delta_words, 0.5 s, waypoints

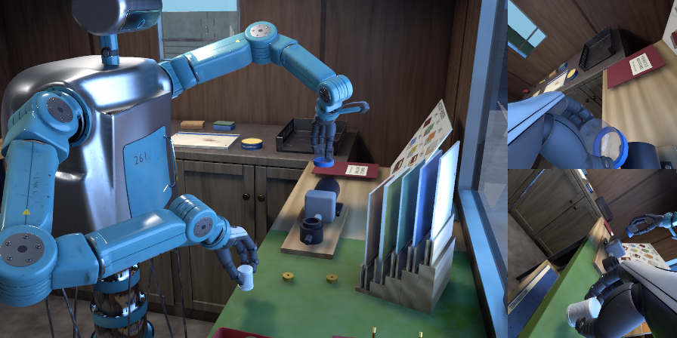R -30 543 899, 31 95 1, 37 -13 92, 24, tips 15 28 124, 21 67 125, 4 67 125. L 194 422 1360, 0 100 0, 24 0 -97, 46, tips 15 -16 124, 22 -79 126, 4 -77 125. Base. Camera 602, -1 33 94, 100 2 0

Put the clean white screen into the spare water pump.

R right 28 up 101 away 40 ccw 8 close 15t502523492i499483495m500491497 L right 0 close 15t503471493i499520497m500508499 B500500500
